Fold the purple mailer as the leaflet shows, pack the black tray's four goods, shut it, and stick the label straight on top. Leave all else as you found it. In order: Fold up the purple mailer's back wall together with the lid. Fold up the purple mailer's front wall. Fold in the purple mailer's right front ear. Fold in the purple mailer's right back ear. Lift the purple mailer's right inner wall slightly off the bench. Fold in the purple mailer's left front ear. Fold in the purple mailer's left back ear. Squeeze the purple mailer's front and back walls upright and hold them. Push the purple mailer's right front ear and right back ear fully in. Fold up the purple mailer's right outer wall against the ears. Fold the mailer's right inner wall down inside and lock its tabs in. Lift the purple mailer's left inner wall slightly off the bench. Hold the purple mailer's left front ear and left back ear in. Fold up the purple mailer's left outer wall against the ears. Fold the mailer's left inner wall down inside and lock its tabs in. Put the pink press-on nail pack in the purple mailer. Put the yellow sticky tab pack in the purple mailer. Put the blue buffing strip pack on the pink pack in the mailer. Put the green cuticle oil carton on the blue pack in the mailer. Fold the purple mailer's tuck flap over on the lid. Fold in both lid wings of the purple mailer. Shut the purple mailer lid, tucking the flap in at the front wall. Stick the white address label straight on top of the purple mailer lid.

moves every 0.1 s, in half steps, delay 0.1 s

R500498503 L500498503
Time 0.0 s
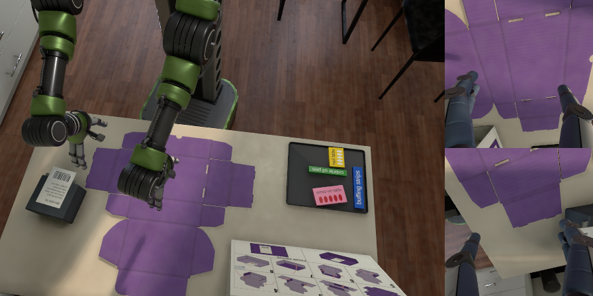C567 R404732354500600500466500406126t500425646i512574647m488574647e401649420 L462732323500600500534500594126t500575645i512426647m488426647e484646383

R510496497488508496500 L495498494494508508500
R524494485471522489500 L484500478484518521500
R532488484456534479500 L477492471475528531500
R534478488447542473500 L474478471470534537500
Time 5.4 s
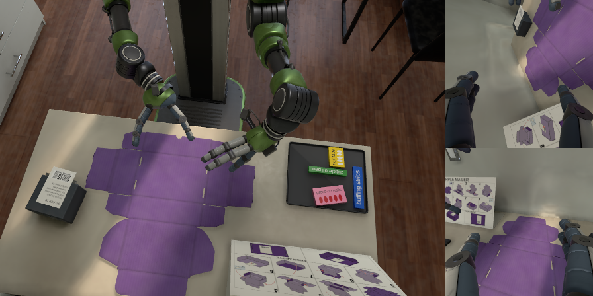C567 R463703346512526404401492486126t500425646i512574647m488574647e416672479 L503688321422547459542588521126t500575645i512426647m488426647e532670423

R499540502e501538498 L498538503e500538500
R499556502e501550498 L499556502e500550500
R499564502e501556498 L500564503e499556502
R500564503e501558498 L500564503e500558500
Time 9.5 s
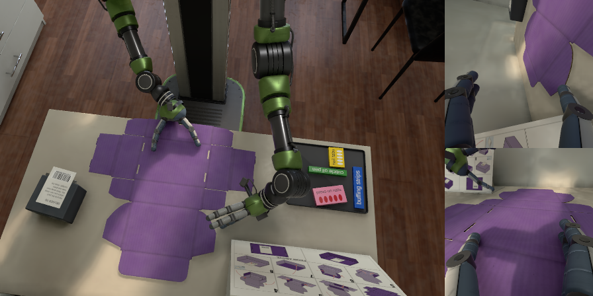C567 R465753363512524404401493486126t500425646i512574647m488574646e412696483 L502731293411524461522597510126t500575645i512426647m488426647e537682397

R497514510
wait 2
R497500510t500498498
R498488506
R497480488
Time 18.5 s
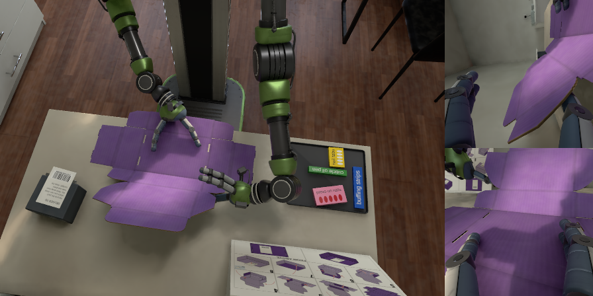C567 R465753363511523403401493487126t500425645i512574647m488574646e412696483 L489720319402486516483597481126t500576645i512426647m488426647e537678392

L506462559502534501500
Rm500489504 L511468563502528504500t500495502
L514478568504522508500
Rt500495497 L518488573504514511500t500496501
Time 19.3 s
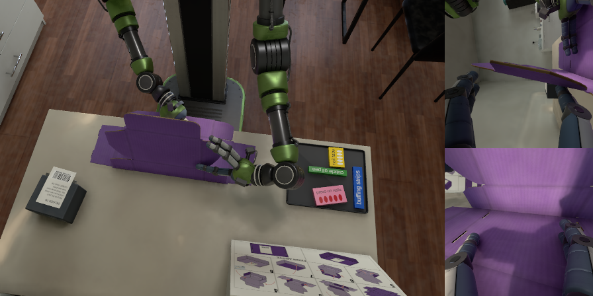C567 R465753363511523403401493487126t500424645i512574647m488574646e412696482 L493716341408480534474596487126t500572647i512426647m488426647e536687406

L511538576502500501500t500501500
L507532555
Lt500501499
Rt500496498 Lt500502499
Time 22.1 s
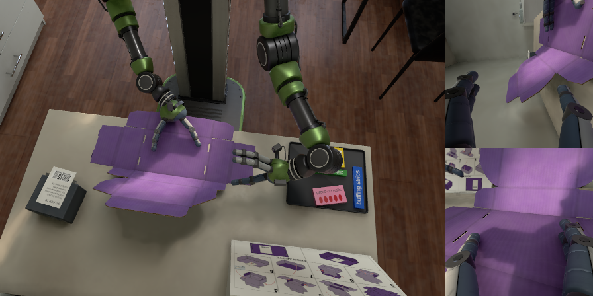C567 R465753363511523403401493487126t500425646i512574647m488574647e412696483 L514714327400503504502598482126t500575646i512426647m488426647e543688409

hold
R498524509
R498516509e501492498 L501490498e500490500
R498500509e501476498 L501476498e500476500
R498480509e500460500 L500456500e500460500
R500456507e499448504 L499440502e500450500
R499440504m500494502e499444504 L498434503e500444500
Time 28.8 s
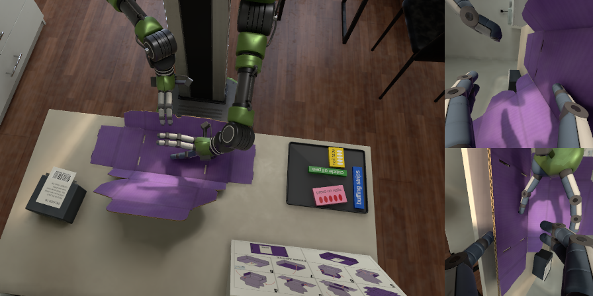C567 R460734377503561421503421439074t500451646i512543647m488543647e409675479 L462737352402517503517598500125t500568648i512426647m488426647e526674428

R491496436490500500500 Lt500527486
R491508438490500500500t500511499 Lt500527485
R492516444t500509500 Lt500528484
R495516459494500501500 Lt500529484
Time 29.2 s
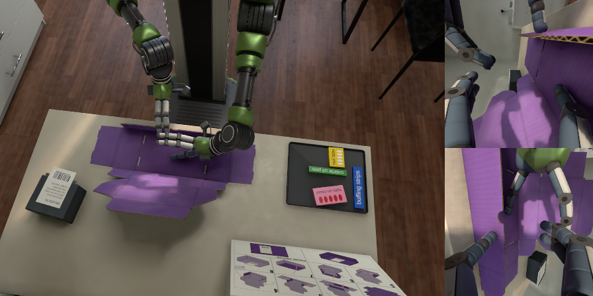C567 R458733367503557418502418443069t500457645i512543647m488543647e413676475 L462737352401517502517599499126t500570648i512426647m488426647e526674428

Lt500529483
R498508489497500500500 Lt500530482
Rt500501501 Lt500531482
Rt500499501 Lt500531481
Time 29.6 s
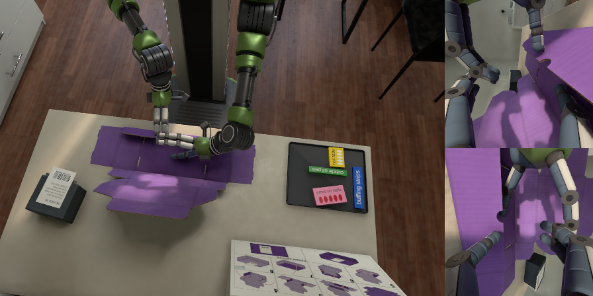C567 R458735364503556417502417444064t500461645i512543647m488543647e414676474 L462736352401517503517599499126t500570647i512426647m488426647e526674428

Rt500498501 Lt500532481
Rt500498500 Lt500532480
R499500512t500497500
R499490539t500496500 Lt500532479
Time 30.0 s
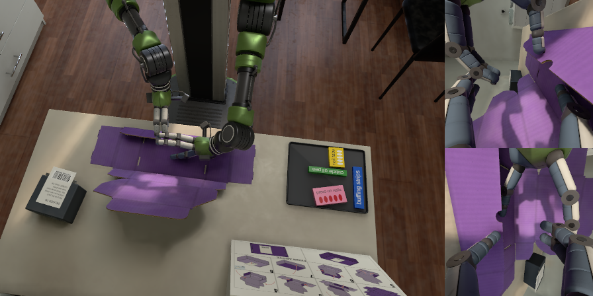C567 R458735364503555417502417445065t500461645i512543647m488543647e414676474 L462736352401516503516599499126t500572647i512426647m488426647e526674428

R494488565t500495500 Lt500533479
R482496581493500500500t500495500
R465510581488500499500t500496500
R447520565487500500500
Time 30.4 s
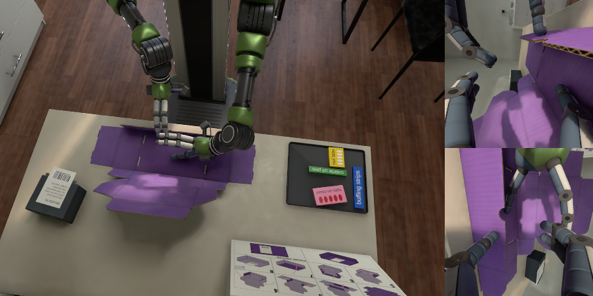C567 R456734375503553416502415447070t500455645i512543647m488543647e407674483 L462736352401516503516599499126t500572647i512426647m488426647e526674428

R433526550488500499500
R424528538490500500500t500501500
R421528536491500498500
R421528533492500501500
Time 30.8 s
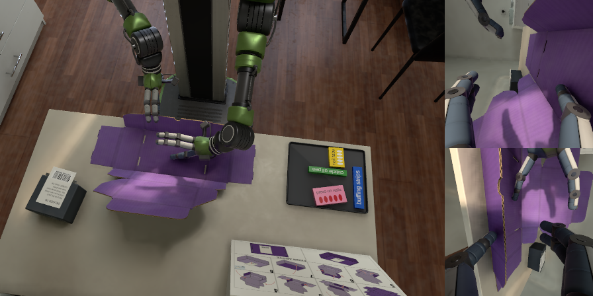C567 R446737381503549413502413451071t500455645i512543647m488543647e403670494 L462736352401516503516599499126t500572647i512426647m488426647e526674428

R417528531490500500500
R413530523487500500500
R420522508487500500500
R440506490490498500500
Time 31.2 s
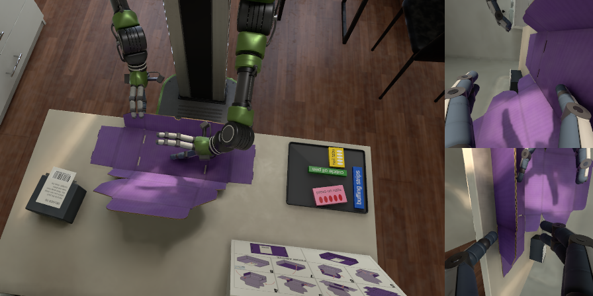C567 R433741386504544410502410456070t500455645i512543647m488543647e410667504 L462736352401516503516599499126t500572647i512426647m488426647e526674428

R463488473490492500500
R481474461490480500500
R496468452488470499500
R508464449487460498500
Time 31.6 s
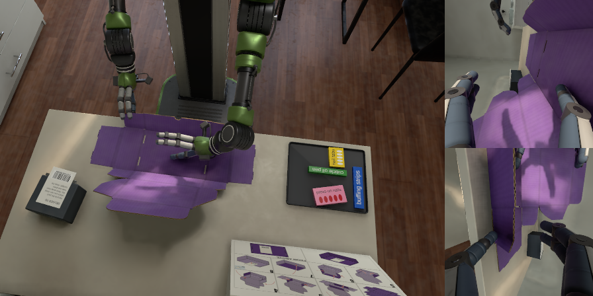C567 R427740382510539408504408462070t500455645i512543647m488543647e419667504 L462736352401516503516599499126t500572647i512426647m488426647e526674428

R521464448487452498500
R533468452485444496500t500502500
R543472459485438494500
R551480468485436494500
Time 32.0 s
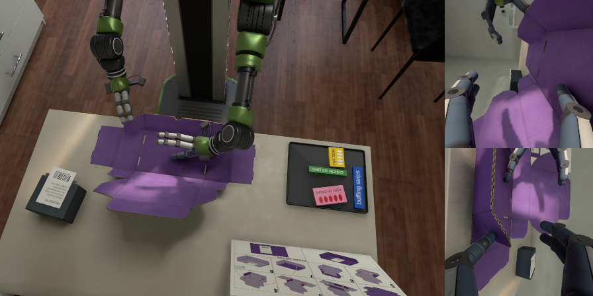C567 R431734375534532411511405470071t500454645i512543647m488543647e426670497 L462736352401516503516599499126t500572647i512426647m488426647e526674428

R559488477486436492500t500503500
R566496489486438492500
R550502493489446492500t500503500
R514502485492460494500
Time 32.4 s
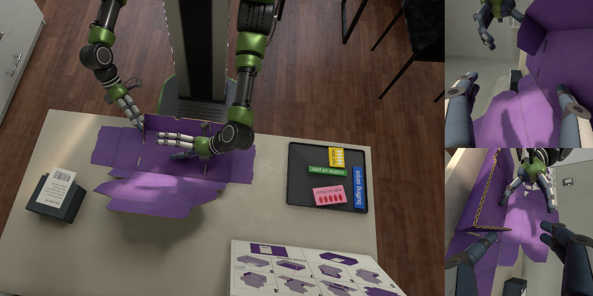C567 R440732372563524426515403482069t500456645i512543647m488543647e426673488 L462736352401516503516599499126t500572647i512426647m488426647e526674428

R476500475497474498500
R449498467498484499500
R439498467500486500500t500499500
R437500473502488501500
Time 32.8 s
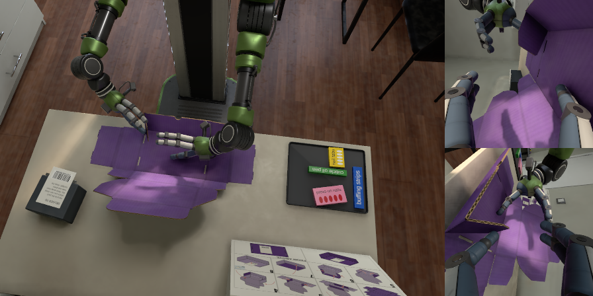C567 R436732368574520436516402487068t500458645i512543647m488543647e426675477 L462736352401516503516599499126t500572647i512426647m488426647e526674428

R437502481503488502500
R436504485503488502500t500499500
R444502488503490502500t500499500
R463502493
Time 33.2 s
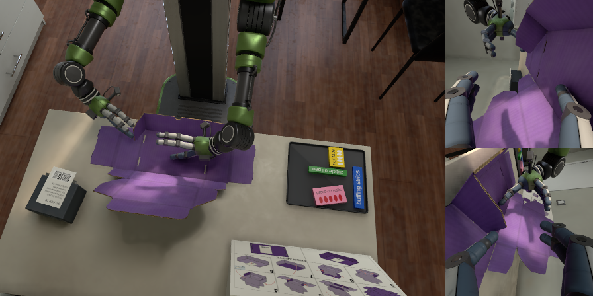C567 R427733365578522442518402487069t500457645i512543647m488543647e423676469 L462736352401516503516599500126t500572647i512426647m488426647e526674428

R481500496502496501500
hold
hold
hold
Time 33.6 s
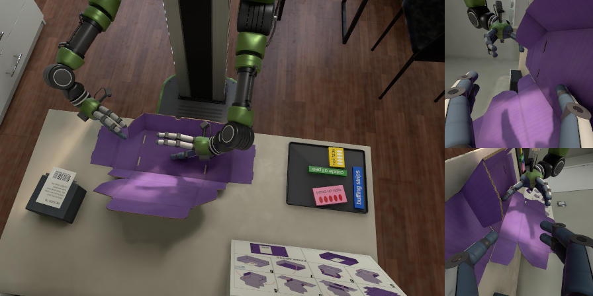C567 R424733365579523443518403487069t500456645i512543647m488543647e422677467 L462736352401516503516599500126t500572647i512426647m488426647e526674428

hold
hold
R502502497
hold
R502502497
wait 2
R481506476499494504500
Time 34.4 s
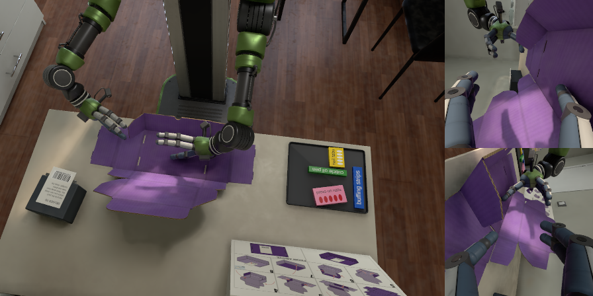C567 R424733365579523443518403487069t500456645i512543647m488543647e422677466 L462736352401516503516599500126t500572647i512426647m488426647e526674428

R460514453496490509500
R442518434495486514500
R436522428495484514500
R449520425495482516500
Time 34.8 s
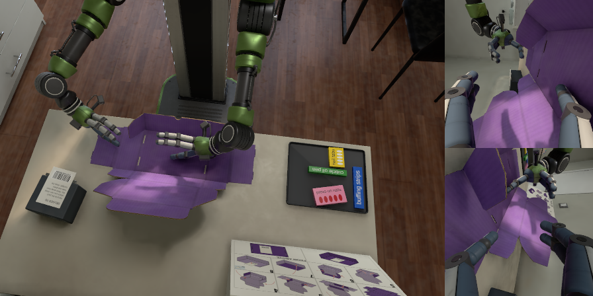C567 R417735357581525448524403491069t500456645i512543647m488543647e416676455 L462736352401516503516599500126t500572647i512426647m488426647e526674428

R464520424494484518500
R477518423493484520500
R487520423493484520500
R502526424493482520500
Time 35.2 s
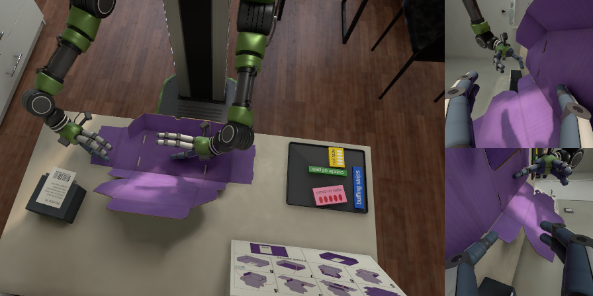C567 R412739345583531454534406497069t500456645i512543647m488543647e409673441 L462736352401516503516599500126t500572647i512426647m488426647e526674428

R521530428493482520500
R550528443494484515500
R573516462
R562500491499494502500
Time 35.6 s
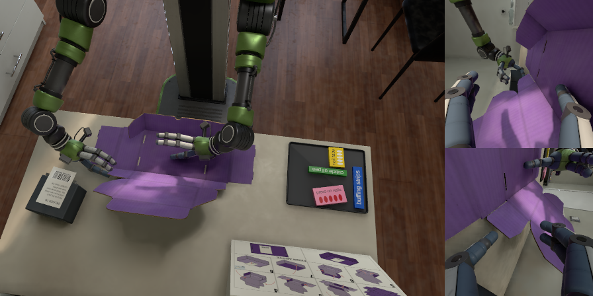C567 R418743335584537461541409504069t500456645i512543647m488543647e407670430 L462736352401516503516599500126t500572647i512426647m488426647e526674428

R535486516501498496500
R513472537500498487500
R505462546499496477500
R511460548500490470500
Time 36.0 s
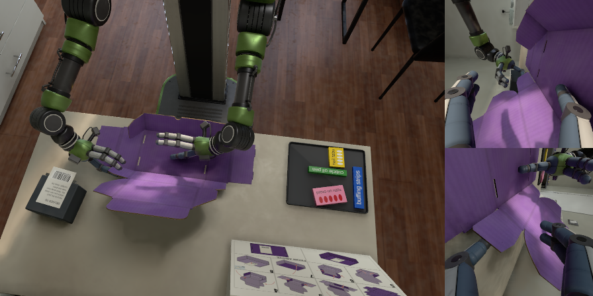C567 R422739339587532462537407504070t500456645i512543647m488543647e409672435 L462736352401516503516599500126t500572647i512426647m488426647e526674428

R521460546499486467500
R533466537501480466500
R541472528501480466500
R550480517502482467500
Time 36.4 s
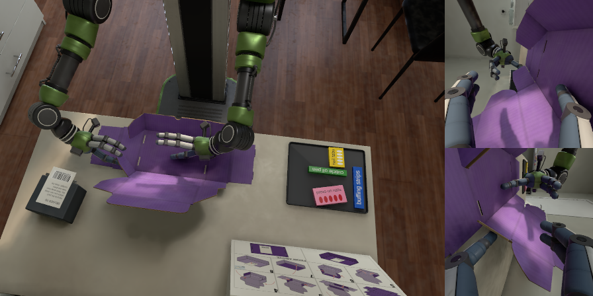C567 R427733346594516470519402507071t500455645i512543647m488543647e409672436 L462736352401516503516599500126t500572647i512426647m488426647e526674428

R557488507501488471500t500502500
R562498497503504480500
R554502491501516488500
R510504503503510500500
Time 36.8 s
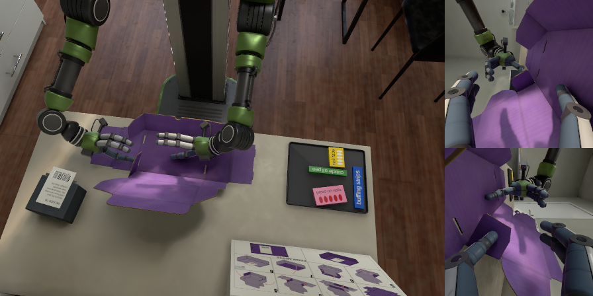C567 R435732346596504471506400506070t500456645i512543647m488543647e410672434 L462736352401516503516599500126t500572647i512426647m488426647e526674428

R458502516504496511500
R416502530515484524500
R397506538524480535500
R403508537524484538500
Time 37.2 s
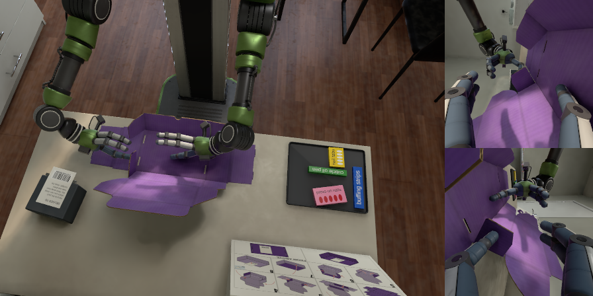C567 R427733350596515475516401500069t500457645i512543647m488543647e408671435 L462736352401516503516599500126t500572647i512426647m488426647e526674428

R415508537519490539500t500499500
R428508534512496534500
R435510534509498534500
R436516539509500539500
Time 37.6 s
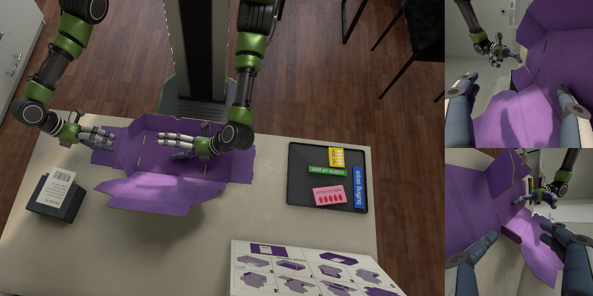C567 R414735356592535481535406493070t500456645i512543647m488543647e407672437 L462736352401516503516599500126t500572647i512426647m488426647e526674428

R435524547510500547500
R435530554511500553500
R438530553511500553500
R456522539509500539500
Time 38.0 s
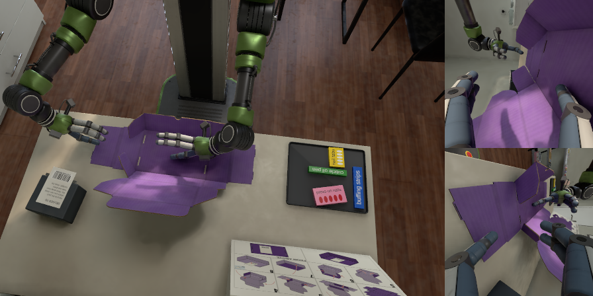C567 R403739364579559484558419489070t500456645i512543647m488543647e410674444 L462736352401516503516599500126t500572647i512426647m488426647e526674428

hold
hold
hold
hold
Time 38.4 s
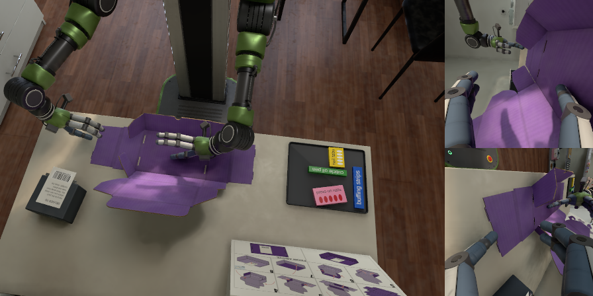C567 R400741366573567485565425487070t500456645i512543647m488543647e411675446 L462736352401516503516599500126t500572647i512426647m488426647e526674428

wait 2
R502514501
R502526504500500503500
R503532502
R503528502
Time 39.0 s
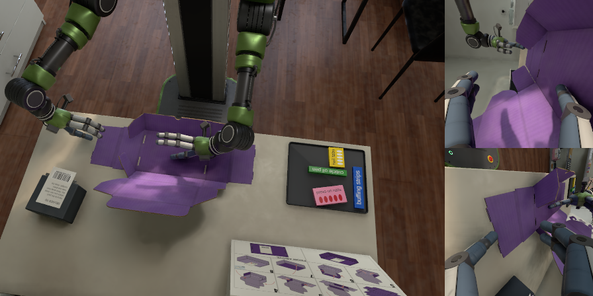C567 R400743367573567485566426487070t500456645i512543647m488543647e411675446 L462736352401516503516599500126t500572647i512426647m488426647e526674428

hold
R506508499
R514504498
R525504496
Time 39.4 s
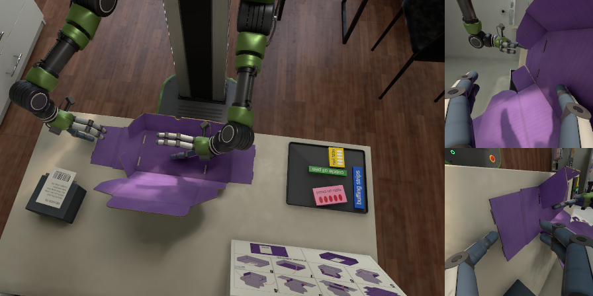C567 R400746367572568485566426487069t500457645i512543647m488543647e411675446 L462736352401516503516599500126t500572647i512426647m488426647e526674428

R531502495
R528502496
Rt500498501
R516502499t500499501
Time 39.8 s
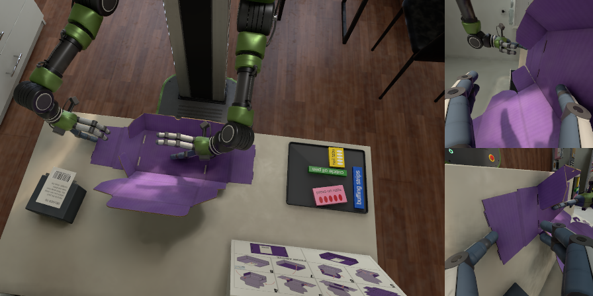C567 R403746366572568485567427487071t500455645i512543647m488543647e412675447 L462736352401516503516599499126t500572647i512426647m488426647e526674428

R516494499501498498500
R516482499502498501500t500501501
R518472499502500504500t500503501
R520464497501500506500
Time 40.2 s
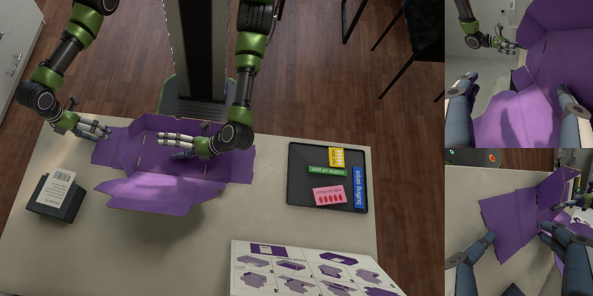C567 R404744366571569486568428487075t500450646i512543647m488543647e413675448 L462736352401517503517599500126t500572647i512426647m488426647e526674428

R524460498502500507500t500508500
R527460497502500507500t500510500
R532464497502500507500t500511500
R538466496502500507500t500512500
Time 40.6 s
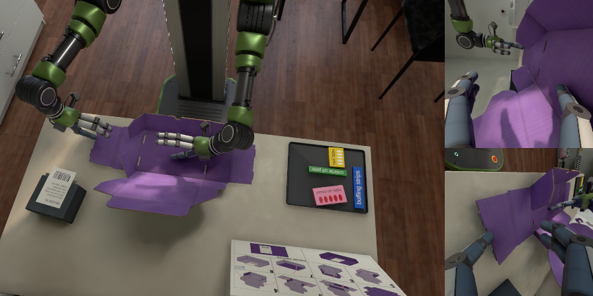C567 R406738366566573487572432486076t500450646i512543647m488543647e415676450 L462736352401517503517599500126t500572647i512426647m488426647e526674428

R541470495502500507500t500513500
R544472495502500507500t500513500
R546478495502500507500t500513500
R545480493502500504500
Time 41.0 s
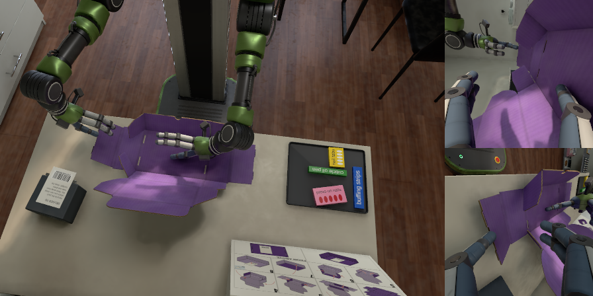C567 R411732365562578487576437485069t500456645i512543647m488543647e417676451 L462736352401517503517599499126t500572647i512426647m488426647e526674428

R527476497501502498500
R498472499499504492500t500503500
R454482505496508485500t500496500
R418504509496510479500t500493500
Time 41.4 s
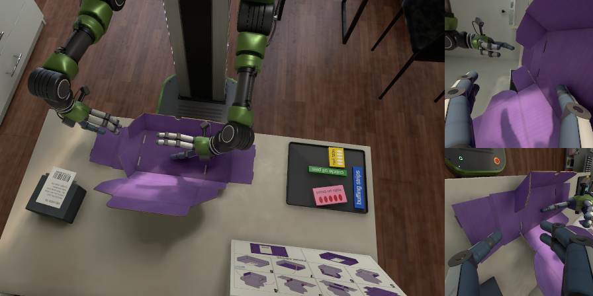C567 R414729365562578487576437484062t500464645i512543647m488543647e417676452 L462736352401516503516599500126t500572647i512426647m488426647e527674428

R407542511493512472500t500493500
R418574509491512468500t500495500
R448588506491512468500
R478584503491510471500
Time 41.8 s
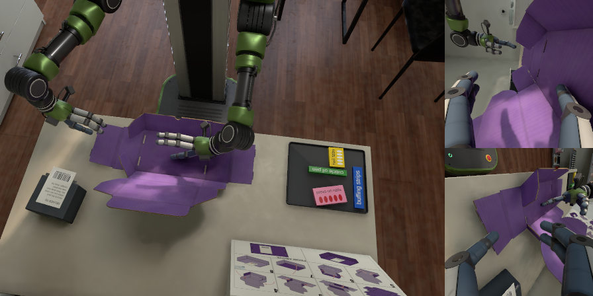C567 R401735366572567480565426482069t500457645i512543647m488543647e412675449 L462736352401516503516599500126t500572647i512426647m488426647e527674428

R496558502493506480500
R503532500
hold
hold
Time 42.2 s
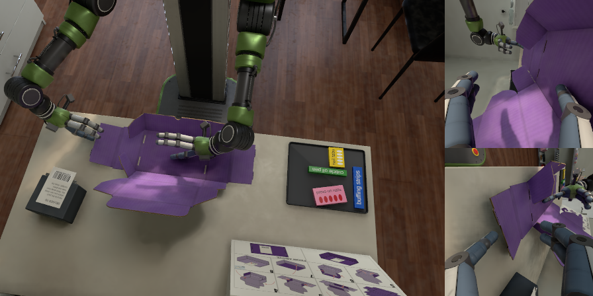C567 R399744367578558476555418483069t500456645i512543647m488543647e410675447 L462736352401516503516599500126t500572647i512426647m488426647e526674428

hold
hold
R493470502505500514500t500509500i500492500m500492500 L505498506t500504496i500509500m500509500
R492442504510498527500t500503500i500498500m500498500 L505476506t500493498i500512500m500512500
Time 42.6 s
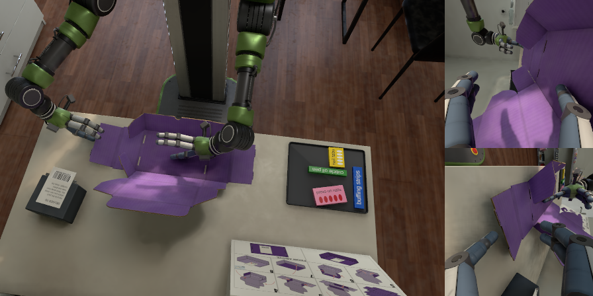C567 R399743367577559476556419483067t500457645i512542647m488542647e411675448 L462736352401517503517599500126t500572646i512428647m488428647e526674428

R515428504513496537500t500512499i500491499m500491499 L505456506t500491499i500511500m500511500
R548430503513496540500t500505500i500495500m500495500 L510440503500498500500t500487500i500511499m500511499
R576444502513496540500t500505500i500495500m500495500 L548444509502488501500t500487501i500511500m500511500
R588456498511496538500i500499500m500499500 L593458512503474502500t500487500i500511500m500511500
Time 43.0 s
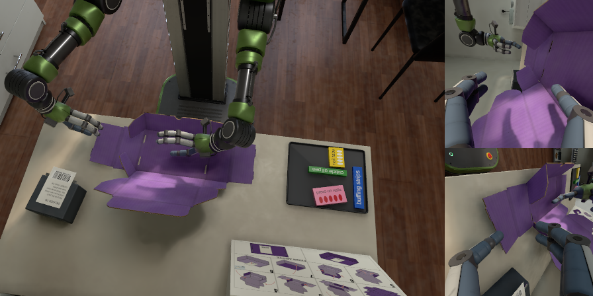C567 R404733366564575482572434479051t500466645i512535647m488534646e416676452 L464729352402518501518598501099t500560645i512444647m488444647e528675433

R594468495511494538500t500512498i500491499m500492499 L630476512504462501500t500488500i500512500m500512500
R594476490510494537500t500501500i500497500m500498500 L646494514506456499500t500488500i500510500m500510500
R596484489510494537500t500506499i500494499m500494499 L650504517508452493500t500496500i500503500m500503500
R597490487511494536500t500495501i500502501m500501501 L649510521511448486500t500487500i500510500m500510500
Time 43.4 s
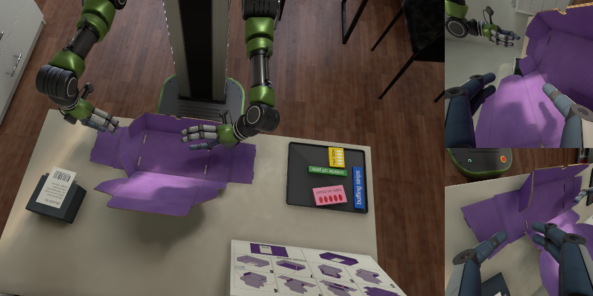C567 R418729366547588489585452478042t500471645i512530646m488530646e419676453 L486727354404519480518598507075t500547646i512455647m488455647e530677447

R598494486509494534500 L641510522516446475500t500497500i500502500m500502500
R598500486509496534500 L627510524521446466500t500488499i500509499m500509499
R597508487509496534500i500501500m500501500 L609508524523446459500t500503500i500498500m500498500
R594518488509496532500 L591510525525448453500
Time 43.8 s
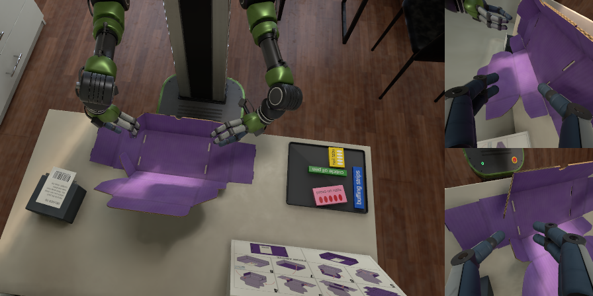C567 R435729363527596496594473478046t500468645i512531647m488531647e422675448 L509729357420539455530592526063t500540645i512460646m488460646e528676459

R592528491507494530500 L576512529524450451500
R587536490507494528500 L563516537523450452500
R583546492507494525500 L549528554517446458500
R579552491503494522500 L532544571506442465500
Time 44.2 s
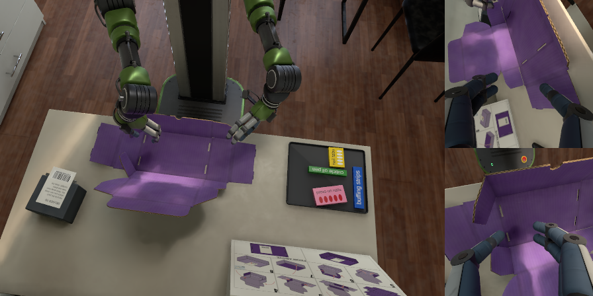C567 R447735361513599500597487480046t500468645i512531647m488531647e428673440 L518732362444561444541579545069t500544646i512457647m488457647e526674470

R573558492501492518500 L501556583490440483500
R569560491501492516500 L469560582476442502500
R560556493499492512500 L446548562467452518500
R552552494498492509500 L434532538465462524500
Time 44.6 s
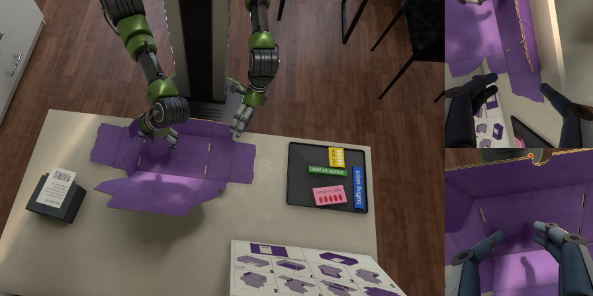C567 R458744360503600501599497484047t500468645i512531647m488531647e436670432 L516741373467558425530582550070t500544646i512457647m488457647e530668488

R541542495497494508500 L440518517469472525500
R531532495498494506500 L450510507477480521500
R518520499 L469504505485488514500
hold
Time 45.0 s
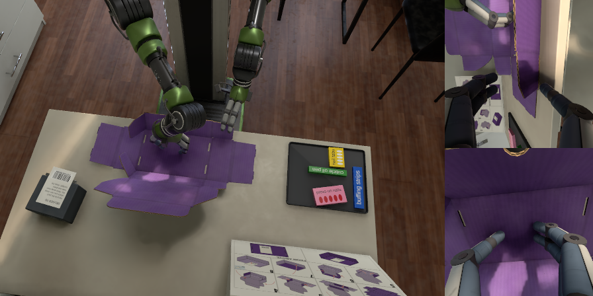C567 R464750359499600500599501487047t500468645i512531647m488531647e441667428 L508743374473542413513591540070t500544646i512457647m488457647e541666491

hold
L496500502499500502500
hold
hold
